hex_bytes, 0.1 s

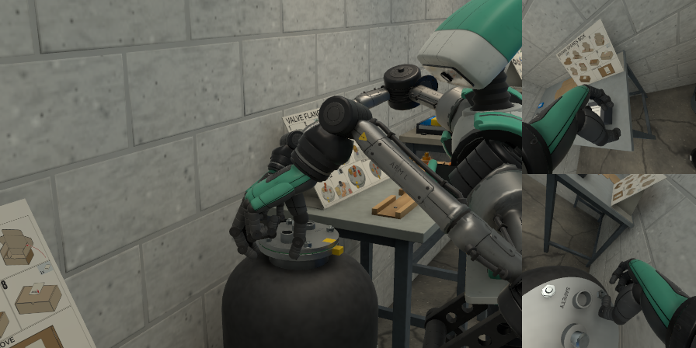R 1 509 1403, 0 100 -1, -75 0 -66, 14, tips 18 26 106, 17 68 108, 6 44 75, -10 40 66, -21 39 59. L 9 335 834, 1 100 1, 99 -1 -16, 44, tips 15 -17 125, 24 -76 125, 6 -77 125, -10 -40 66, -22 -39 60. Base. Camera 567, -1 26 97, 100 3 0

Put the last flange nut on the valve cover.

800800800800800800DA18008008008008008008008008008008008008008008008008008008008008008A4800800800800800800800800800800800800800800800800800800
